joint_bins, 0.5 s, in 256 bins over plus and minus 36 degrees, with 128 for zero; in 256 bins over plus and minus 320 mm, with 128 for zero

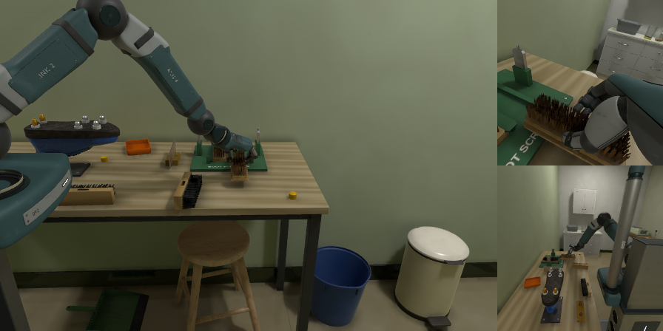R joints -38 45 100 -14 44, 566 433 68, -1 52 -86, 100 7 3, 36, tips 15 21 124, 21 72 125, 4 71 125. Torso joints 588. Base. Camera 541 -649 522, 5 91 -40, 100 -4 2

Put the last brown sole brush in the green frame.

127 135 118 135 119 56 128 128 128 128 128 128 128 128 128 128 128 128 128
